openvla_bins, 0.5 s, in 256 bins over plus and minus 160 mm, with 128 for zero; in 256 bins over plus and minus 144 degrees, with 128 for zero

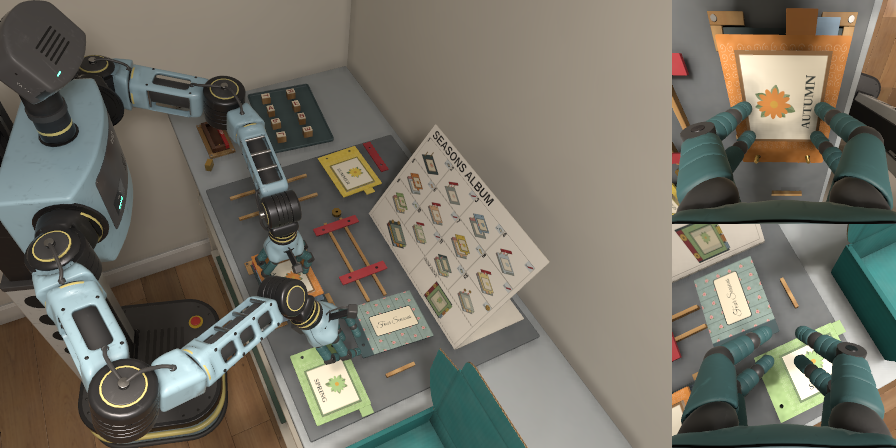R 24 243 1107, 54 53 66, -3 79 -61, 23, tips 19 -20 131, 19 19 131, -19 19 131, -19 -19 131. L -117 105 1265, -4 61 79, -91 31 -28, 64, tips 19 39 131, 19 -41 131, -19 -41 131, -19 39 131. Base. Camera 1132, 4 -61 -79

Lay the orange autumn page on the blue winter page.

128 128 128 128 128 128 54 128 128 128 128 128 128 128 128 128 128 128 128 128 134 135 128 128 128 113 128 128 128 128 128 128 128 128 128 128 128 128 128 128 128
